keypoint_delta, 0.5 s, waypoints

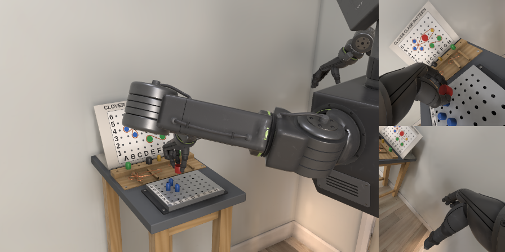R 478 345 1289, 0 100 0, -67 0 74, 81, tips 13 -10 103, 18 89 104, 3 90 105, -11 90 102, -24 88 86. L -28 524 1038, 0 100 1, 53 1 -85, 19, tips 12 -23 105, 20 -54 105, 5 -55 105, -9 -35 47, -18 -35 42. Base. Camera 1378, 0 35 94, 100 -1 0

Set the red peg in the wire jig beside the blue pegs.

R500500500500500501500500501 L519522485494500511510500486t501488497i499507498m500505499r500500500l501501501 B500500500
